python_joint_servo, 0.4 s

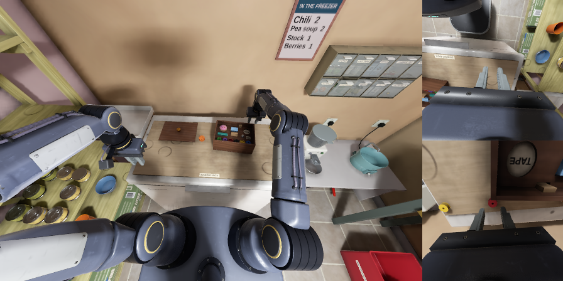R joints 0 70 -10 37 -12 64 0, 708 -244 71, 14 0 -99, 1 100 0, 35. L joints -1 -10 -3 121 -22 70 5, 293 289 262, 0 0 -100, 1 100 0, 20. Torso joints 581. Base. Head 2 53. Camera 47 3 737, 60 2 -80, 4 -100 0
right.servo_j([0.008, 1.225, -0.168, 0.646, -0.203, 1.118, 0.008])
right.gripper.move(0.035)
left.servo_j([-0.016, -0.181, -0.060, 2.115, -0.382, 1.217, 0.086])
left.gripper.move(0.020)
torso.move(0.581)
base.move(0.000, 0.000, 0.000)
head.move(0.036, 0.926)

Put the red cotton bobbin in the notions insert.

right.servo_j([0.003, 1.249, -0.188, 0.644, -0.196, 1.098, 0.101])
